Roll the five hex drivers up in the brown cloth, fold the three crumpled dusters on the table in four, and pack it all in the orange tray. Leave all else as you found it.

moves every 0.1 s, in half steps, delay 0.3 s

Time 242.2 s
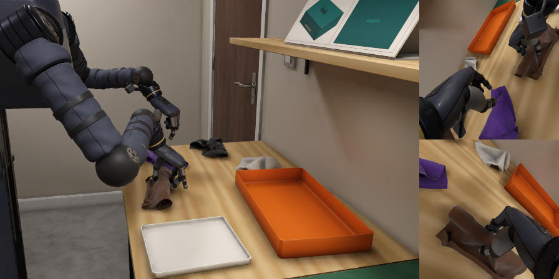C516 R472623547486599497596514524026t514506624i521548625m503547625r487547622l472590609e453577461 L464598596500600500410500543011t515472624i516435625m506457574r490460566l478461559e376557650

R500488500t501516499m501497499e510492501
R500486500
R500484500
R500484500
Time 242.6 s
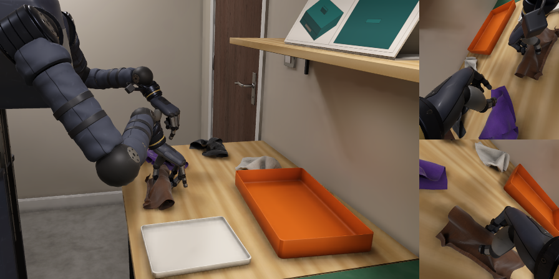C516 R472621547486599497596514524023t515508624i521548625m504546625r487548622l472590609e454576461 L464598596500600500410500543011t515472624i516435625m506457574r490460566l478461559e376557650

R500482500
R500484500
R500486500
R500486500
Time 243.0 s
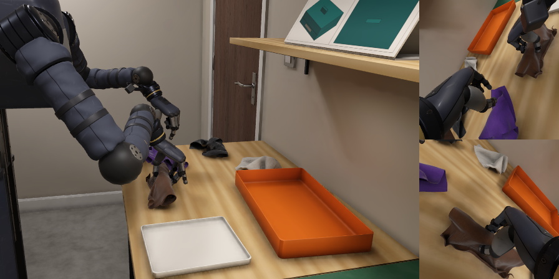C516 R472618547486599497596514524023t515509624i521548625m504546625r487548622l472590609e455575461 L464598596500600500410500543011t515472624i516435625m506457574r490460566l478461559e376557650

R500484500
R500484500
R500486500
R500488500
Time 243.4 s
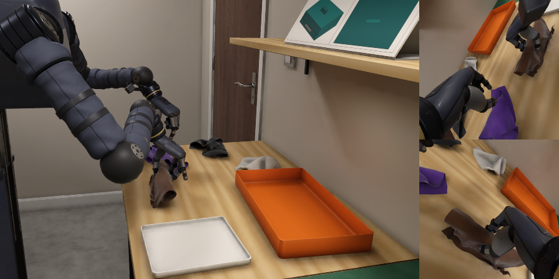C516 R472615547487599497596514524022t515509624i521548625m504546625r487548622l472590609e456575462 L464598596500600500410500543011t515472624i516435625m506457574r490460566l478461559e376557650

R500490500
hold
R500496500
hold
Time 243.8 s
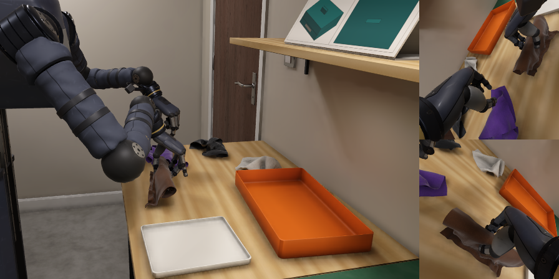C516 R472612547486599497596514524022t515510624i521548625m504546625r487548622l472590609e457574462 L464598596500600500410500543011t515472624i516435625m506457574r490460566l478461559e376557650

hold
hold
hold
hold
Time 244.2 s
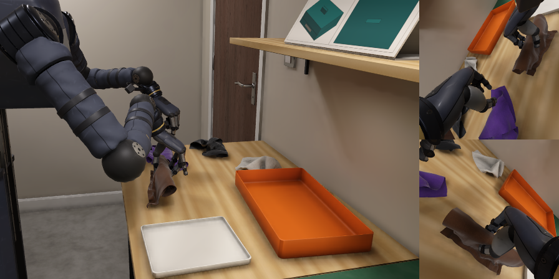C516 R472612547486599497596514524022t515510624i521548625m504546625r487548622l472590609e457574462 L464598596500600500410500543011t515472624i516435625m506457574r490460566l478461559e376557650

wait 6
R502496500
R502492498
R504486496500500498500
R506482494500500496500
R508478495500500496500
R510478495500500496500
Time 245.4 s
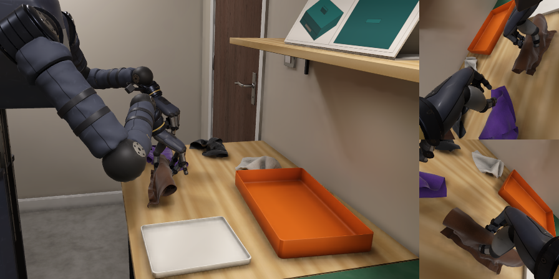C516 R472611547487599497596514524022t515510624i521548625m504546625r487548622l472590609e457574462 L464598596500600500410500543011t515472624i516435625m506457574r490460566l478461559e376557650

R510476495500500494500
R510474495500500494500
R510474495502500496500
R511476493502500496500
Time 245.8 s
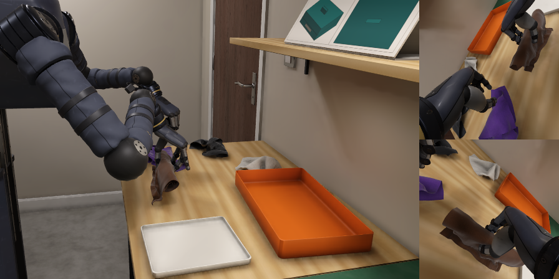C516 R474607546490599497596510524022t515510624i521548625m504546625r487548622l472590609e459572461 L464598596500600500410500543011t515472624i516435625m506457574r490460566l478461559e376557650

R509476493500500496500
R508476495500500496500e512488497
R508476495500500494500e514488495
R510476495500500494500
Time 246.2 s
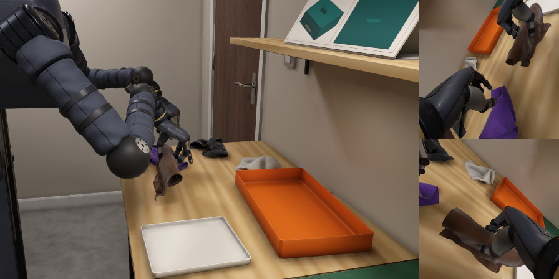C516 R477601544494600499597506524022t515510624i521548625m504546625r487548622l472590609e460571460 L464598596500600500410500543011t515472624i516435625m506457574r490460566l478461559e376557650

R508478495500500496500
R508480495502500496500
R506484496
R504490498
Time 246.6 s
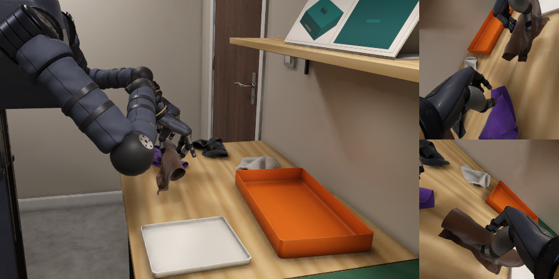C516 R479596543498600499597502524022t515510624i521548625m504546625r487548622l472590609e462569460 L464598596500600500410500543011t515472624i516435625m506457574r490460566l478461559e376557650

hold
R500498500
hold
hold
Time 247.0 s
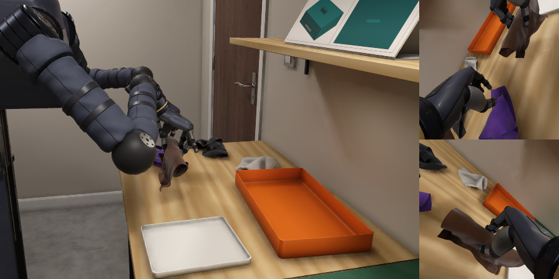C516 R480594543499600500597501524022t515510624i521548625m504546625r487548622l472590609e463568459 L464598596500600500410500543011t515472624i516435625m506457574r490460566l478461559e376557650

hold
hold
hold
hold
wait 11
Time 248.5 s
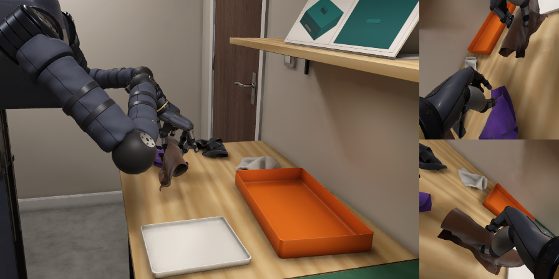C516 R480594543499600500597501524022t515510624i521548625m504546625r487548622l472590609e463568459 L464598596500600500410500543011t515472624i516435625m506457574r490460566l478461559e376557650

hold
hold
hold
hold
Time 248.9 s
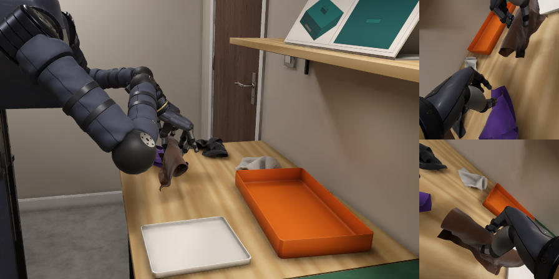C516 R480594543499600500597501524022t515510624i521548625m504546625r487548622l472590609e463568459 L464598596500600500410500543011t515472624i516435625m506457574r490460566l478461559e376557650

hold
hold
hold
hold
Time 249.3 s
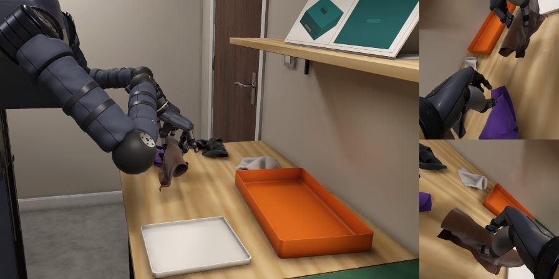C516 R480594543499600500597501524022t515510624i521548625m504546625r487548622l472590609e463568459 L464598596500600500410500543011t515472624i516435625m506457574r490460566l478461559e376557650

hold
hold
hold
hold
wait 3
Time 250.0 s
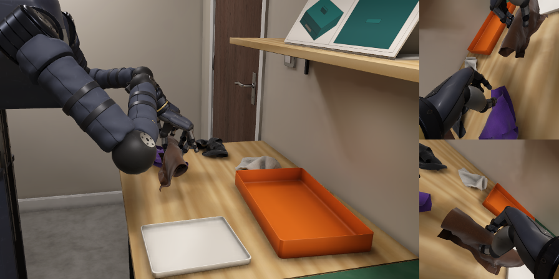C516 R480594543499600500597501524022t515510624i521548625m504546625r487548622l472590609e463568459 L464598596500600500410500543011t515472624i516435625m506457574r490460566l478461559e376557650

hold
hold
hold
hold
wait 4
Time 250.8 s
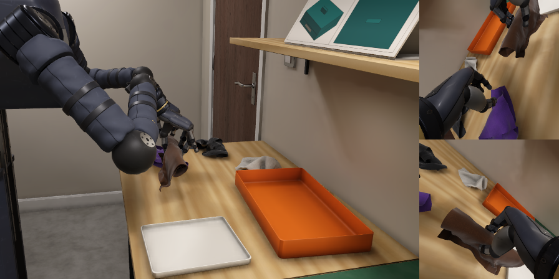C516 R480594543499600500597501524022t515510624i521548625m504546625r487548622l472590609e463568459 L464598596500600500410500543011t515472624i516435625m506457574r490460566l478461559e376557650

hold
hold
hold
hold
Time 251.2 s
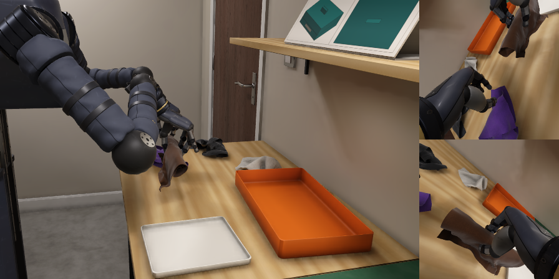C516 R480594543499600500597501524022t515510624i521548625m504546625r487548622l472590609e463568459 L464598596500600500410500543011t515472624i516435625m506457574r490460566l478461559e376557650

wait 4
R502498498
R504498496
R510498495500500498500
R515500493
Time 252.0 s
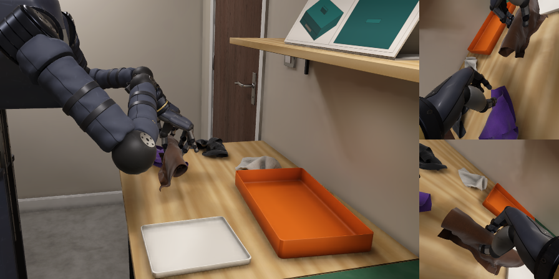C516 R480594543499600500597501524022t515510624i521548625m504546625r487548622l472590609e463568459 L464598596500600500410500543011t515472624i516435625m506457574r490460566l478461559e376557650

R521500491
R525500488
R531498484500500498500
R535498482
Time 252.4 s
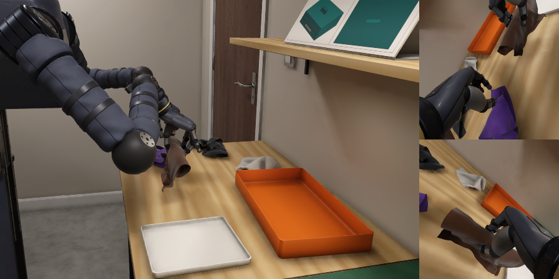C516 R483594542500600500597500524022t515510624i521548625m504546625r487548622l472590609e463567457 L464598596500600500410500543011t515472624i516435625m506457574r490460566l478461559e376557650

R539498481500502498500
R546500477500502498500
R550498475500502496500e508480472
R552498476
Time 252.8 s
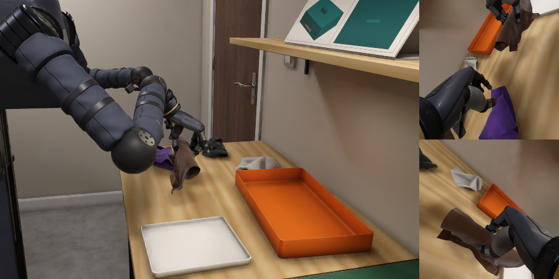C516 R491594538502600500597498524022t515510624i521548625m504546625r487548622l472590609e464565453 L464598596500600500410500543011t515472624i516435625m506457574r490460566l478461559e376557650

R552500476502500496500
R552500474
R554498474500502496500
R554498474
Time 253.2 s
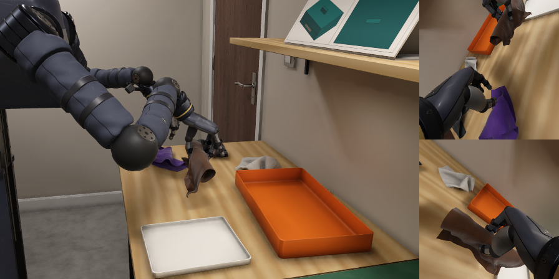C516 R502594533504600501597496523022t515510624i521548625m504546625r487548622l472590609e465562447 L464598596500600500410500543011t515472624i516435625m506457574r490460566l478461559e376557650

R552498476500502496500
R552498476
R552500476502500498500
R554500474502502496500
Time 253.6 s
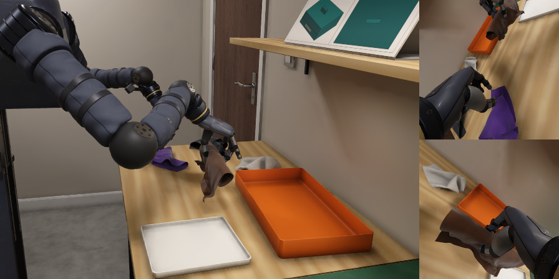C516 R514594528506600501597493522022t515510624i521548625m504546625r487548622l472590609e466559444 L464598596500600500410500543011t515472624i516435625m506457574r490460566l478461559e376557650

R552500474e507484488
R552498476500502496500e509482491
R552498474
R552498474500500498500
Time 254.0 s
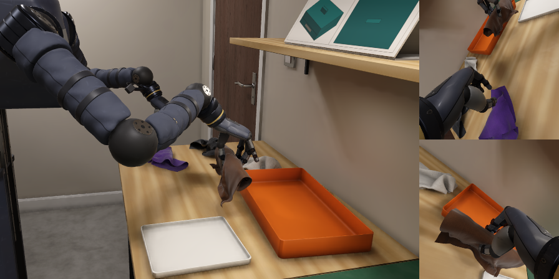C516 R525594522508600502597492521022t515510624i521548625m504546625r487548622l472590609e467556441 L464598596500600500410500543011t515472624i516435625m506457574r490460566l478461559e376557650

R552498474500500496500
R552498476500502496500
R552500476500502496500
R552498476
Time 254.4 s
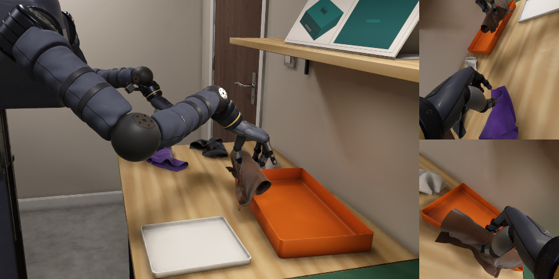C516 R537594517511599502597489521022t515510624i521548625m504546625r487548622l472590609e468554440 L464598596500600500410500543011t515472624i516435625m506457574r490460566l478461559e376557650

R552498476502500496500
R552498476502502496500
R552500474
R554498474500502496500
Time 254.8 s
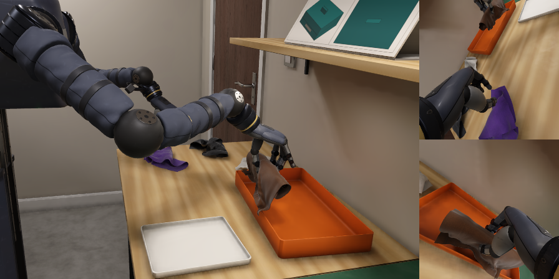C516 R548594512513599503597487520022t515510624i521548625m504546625r487548622l472590609e470552441 L464598596500600500410500543011t515472624i516435625m506457574r490460566l478461559e376557650

R554498476
R552500478500500496500
R552502480
R551504482500502496500e518486523
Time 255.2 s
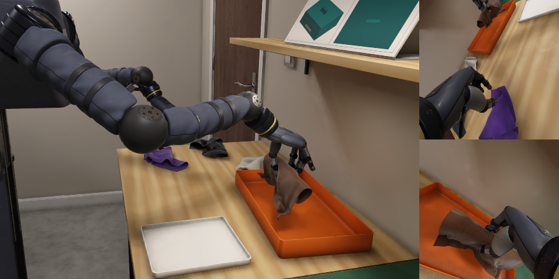C516 R560594507515599503597485519022t515510624i521548625m504546625r487548622l472590609e472550443 L464598596500600500410500543011t515472624i516435625m506457574r490460566l478461559e376557650

R553508490500502494500e518486529
R554510496500500494500
R554514500500500494500
R554516502500500494500
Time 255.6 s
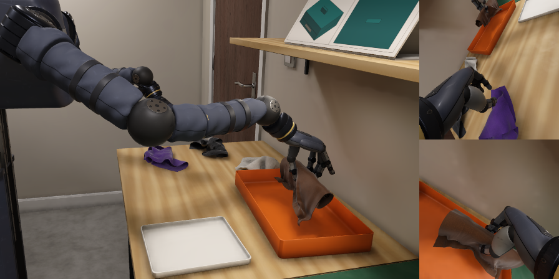C516 R572595503518598504597482518022t515510624i521548625m504546625r487548622l472590609e475547448 L464598596500600500410500543011t515472624i516435625m506457574r490460566l478461559e376556650

R550518503500500494500
R544520501500500494500
R530524500
R516526501
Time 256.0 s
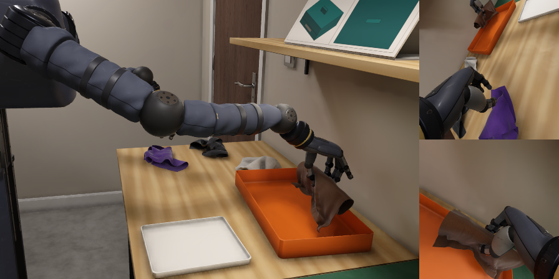C516 R583599504522598504596478518022t515510624i521548625m504546625r487548622l472590609e479545460 L464598596500600500410500543011t515472624i516435625m506457574r490460566l478461559e376556650

R508526501
R502526500
R500524500
R500520500
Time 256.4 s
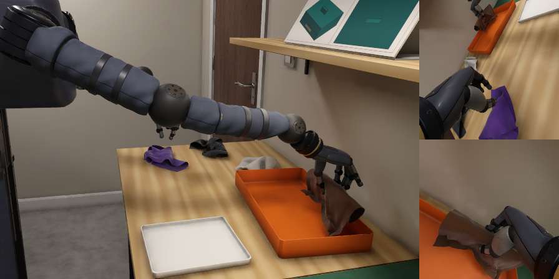C516 R588605504523597504595476518022t515510624i521548625m504546625r487548622l472590609e481544470 L464598596500600500410500543011t515472624i516435625m506457574r490460566l478461559e376556650

R500512500
R498506500
R500502500
hold
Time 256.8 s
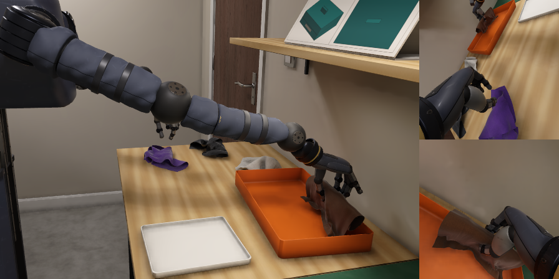C516 R588609504523597504595476518022t515510624i521548625m504546625r487548622l472590609e481544475 L464598596500600500410500543011t515472624i516435625m506457574r490460566l478461559e376556650

R500498500
hold
hold
hold
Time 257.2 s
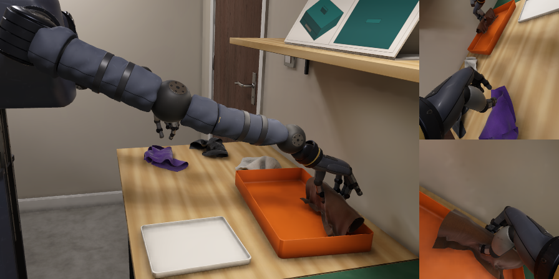C516 R588610504523597504595476518022t515510624i521548625m504546625r487548622l472590609e481543476 L464598596500600500410500543011t515472624i516435625m506457574r490460566l478461559e376556650

hold
hold
hold
hold
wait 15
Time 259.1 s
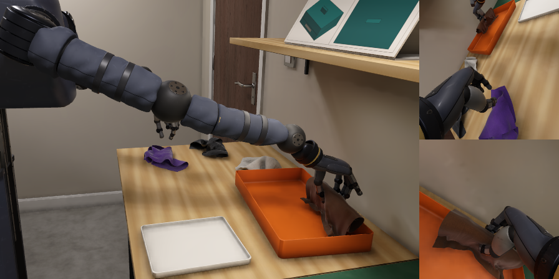C516 R588610504523597504595476518022t515510624i521548625m504546625r487548622l472590609e481544476 L464598596500600500410500543011t515472624i516435625m506457574r490460566l478461559e376556650

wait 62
R498502500
R498506502500500502500
R498510502500500504500
R494512506500500504500e505482546
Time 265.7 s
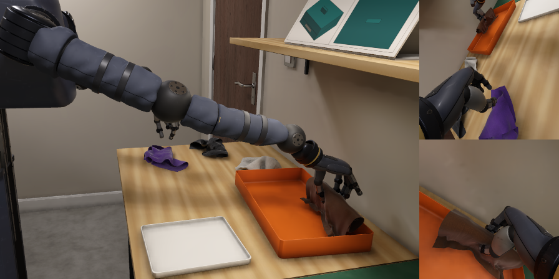C516 R588610504523597504595476518022t515510624i521548625m504546625r487548622l472590609e481544476 L464598596500600500410500543011t515472624i516435625m506457574r490460566l478461559e376556650

R490514505500500506500e502492528
R488514503500500506500e500504502
R490508497498500506500e496516474
R484508495498500506500e495526454
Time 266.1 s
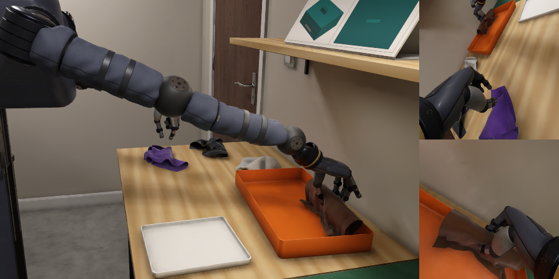C516 R587612505521598504596479518022t515510624i521548625m504546625r487548622l472590609e481541483 L464598596500600500410500543011t515472624i516435625m506457574r490460566l478461559e376557650

R480512497499500508500e493522457
R482508499500500506500e496514470
R486506501500500504500e498510478
R492502499500500504500e499504488
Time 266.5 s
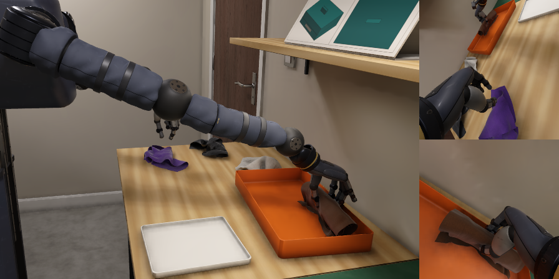C516 R584615504517599503597483518022t515510624i521548625m504546625r487548622l472590609e480545476 L464598596500600500410500543011t515472624i516435625m506457574r490460566l478461559e376556650

Re500502496
hold
hold
R498498500
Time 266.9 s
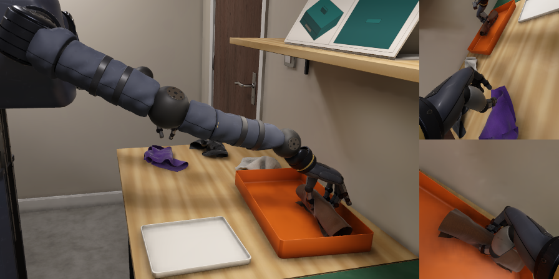C516 R582616504513599503597486518022t515510624i521548625m504546625r487548622l472590609e480547473 L464598596500600500410500543011t515472624i516435625m506457574r490460566l478461559e376557650

hold
hold
hold
hold
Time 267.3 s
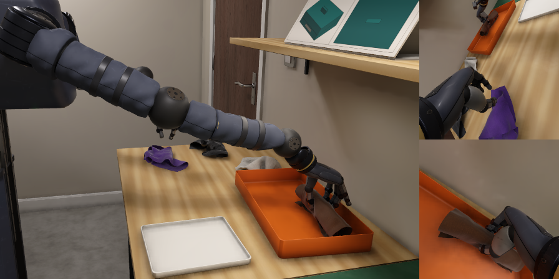C516 R581616504513599503597486518022t515510624i521548625m504546625r487548622l472590609e480547473 L464598596500600500410500543011t515472624i516435625m506457574r490460566l478461559e376557650

hold
hold
hold
hold
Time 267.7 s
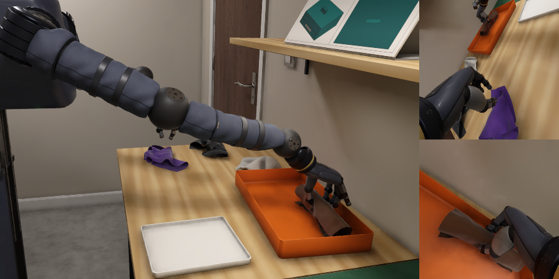C516 R581616504513599503597486518022t515510624i521548625m504546625r487548622l472590609e480547473 L464598596500600500410500543011t515472624i516435625m506457574r490460566l478461559e376557650

hold
hold
hold
hold
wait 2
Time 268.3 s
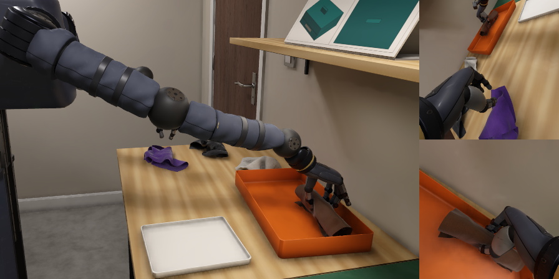C516 R581616504513599503597486518022t515510624i521548625m504546625r487548622l472590609e480547473 L464598596500600500410500543011t515472624i516435625m506457574r490460566l478461559e376557650

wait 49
R498502500
R494506500
R488510499500500502500
R484510497500500504500
R484506497500500506500
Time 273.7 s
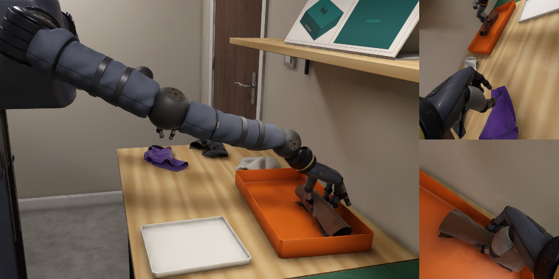C516 R581617504513599503597487518022t515510624i521548625m504546625r487548622l472590609e479547472 L464598596500600500410500543011t515472624i516435625m506457574r490460566l478461559e376557650

R482504497500500506500
R478504496498500506500
R478506496498500506500
R484504495t501514500
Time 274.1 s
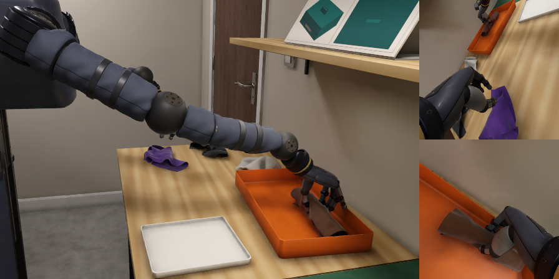C516 R578618503510599502598489518022t515510624i521548625m504546625r487548622l472590609e478549468 L464598596500600500410500543011t515472624i516435625m506457574r490460566l478461559e376557650

R488506497500500504500t501513499
hold
hold
hold
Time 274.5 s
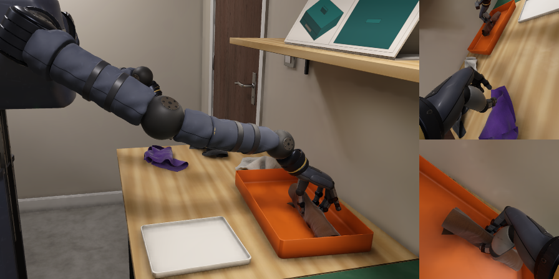C516 R574619503508600501598492519018t515513624i521545624m504547625r487547622l472590609e477550464 L464598596500600500410500543011t515472624i516435625m506457574r490460566l478461559e376557650

hold
hold
hold
hold
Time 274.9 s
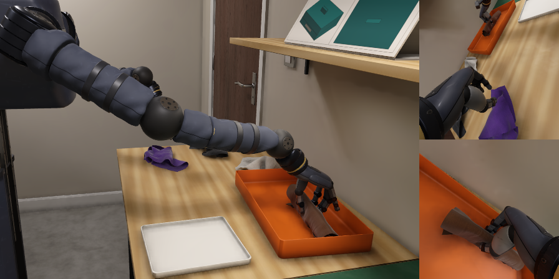C516 R574619503507600501598493519017t515514624i521545624m504547625r487547621l472590609e477550464 L464598596500600500410500543011t515472624i516435625m506457574r490460566l478461559e376557650

R498508498
hold
hold
hold
